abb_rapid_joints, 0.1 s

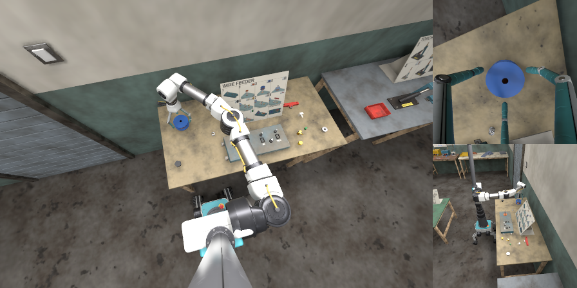R joints 94 -1 -87 40 -94 91 -88, 683 94 61, 0 0 -100, 64 -77 0, 112, tips 0 -62 199, 54 31 200, -54 31 200. Torso joints 277. Base. Camera 120 -16 976, 35 -9 -93, -24 -97 0
MoveAbsJ [93.6,-0.8,-86.5,40.4,-94.2,90.7,-88.4], vmax, fine, tool0;
g_MoveTo 112.1;
Set_thumb [0.0,-62.5,199.3];
Set_index [53.8,31.3,199.7];
Set_middle [-54.4,31.0,199.7];
Set_torso [277.2];
Set_base [0.0,0.0,0.0];

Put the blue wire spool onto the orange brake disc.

MoveAbsJ [91.8,-0.9,-87.3,40.1,-95.0,88.8,-88.6], vmax, fine, tool0;
g_MoveTo 112.6;
Set_thumb [0.0,-62.7,199.2];
Set_index [54.8,31.3,199.7];
Set_middle [-54.2,30.8,199.7];
Set_base [-0.1,0.0,0.0];
